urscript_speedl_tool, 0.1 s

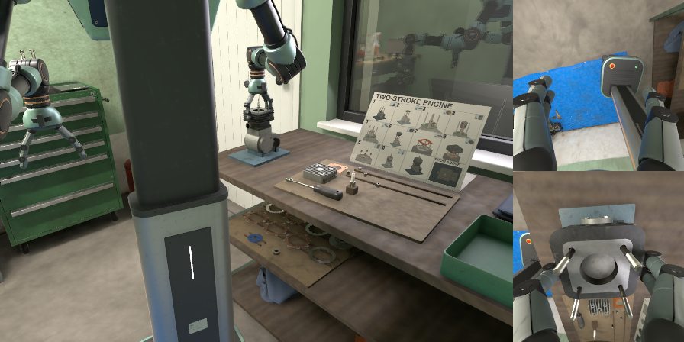R 0 352 1420, 1 100 0, 73 -1 68, 96, tips 0 -57 146, 12 56 146, -12 56 146. L -587 339 914, 1 100 0, 91 0 42, 126, tips 0 75 145, 12 -74 147, -12 -74 147. Base. Camera 540, -1 40 92, 100 2 0

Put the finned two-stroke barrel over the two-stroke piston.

speedl(in_tool([-0.007, -0.002, -0.005, 0.00, 0.00, 0.00]), a=5) # right
rq_move(92) # right
set_thumb([0.000, 0.000, 0.000]) # right
set_index([0.000, 0.000, 0.000]) # right
set_middle([0.000, 0.000, 0.000]) # right
speedl(in_tool([0.000, 0.000, 0.000, 0.00, 0.00, 0.00]), a=5) # left
rq_move(0) # left
set_thumb([0.000, 0.000, 0.000]) # left
set_index([0.000, 0.000, 0.000]) # left
set_middle([0.000, 0.000, 0.000]) # left
set_base([0.000, 0.000, 0.00])
